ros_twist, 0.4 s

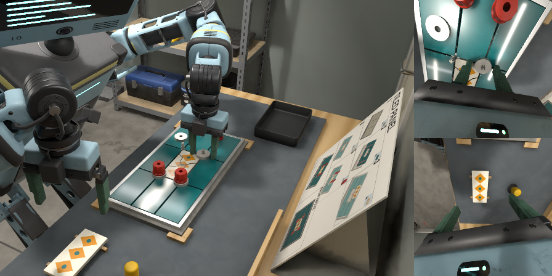R 441 -325 167, 1 0 -100, 96 27 1, 110. L 509 73 49, 0 0 -100, 100 9 0, 47. Base. Camera 873 -708 666, -34 76 -55, 90 44 4

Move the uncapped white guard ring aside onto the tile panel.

right_twist: {linear: {x: 0.000, y: 0.000, z: 0.000}, angular: {x: 0.00, y: 0.00, z: 0.00}}
right_gripper: {position: 0.110}
left_twist: {linear: {x: 0.000, y: 0.000, z: 0.000}, angular: {x: 0.00, y: 0.00, z: 0.00}}
left_gripper: {position: 0.004}
cmd_vel: {linear: {x: 0.000, y: 0.000}, angular: {z: 0.000}}
